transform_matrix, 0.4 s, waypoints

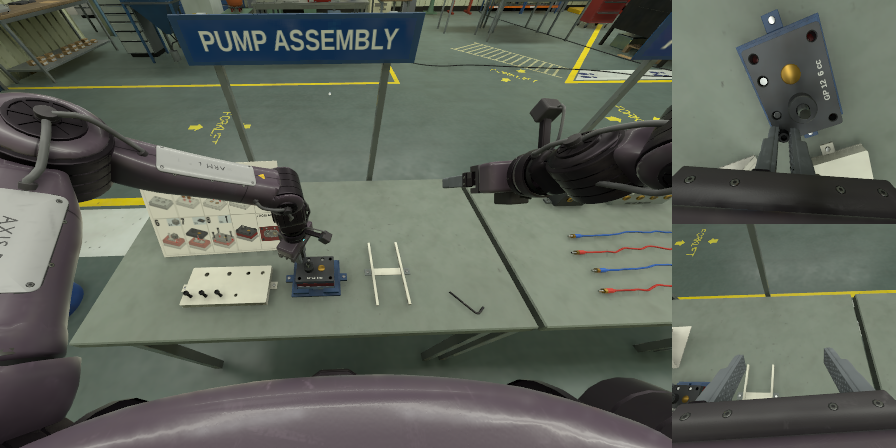R 477 -299 367, 70 6 -71, 8 -100 0, 92. L 475 89 85, 1 0 -100, -90 44 -1, 12. Base. Camera 131 -5 675, 62 -2 -78, -4 -100 0
right matrix: 0.705 0.076 0.705 0.477 0.052 -0.997 0.057 -0.299 0.707 -0.004 -0.707 0.367; gripper: 0.092
left matrix: -0.436 -0.900 0.007 0.475 -0.900 0.436 0.002 0.089 -0.005 -0.005 -1.000 0.085; gripper: 0.012
base: 0.000 0.000 0.000

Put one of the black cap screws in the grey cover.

right matrix: 0.705 0.077 0.705 0.477 0.053 -0.997 0.056 -0.299 0.707 -0.002 -0.707 0.366
left matrix: -0.743 -0.669 -0.003 0.475 -0.669 0.743 0.001 0.089 0.002 0.003 -1.000 0.085; gripper: 0.027
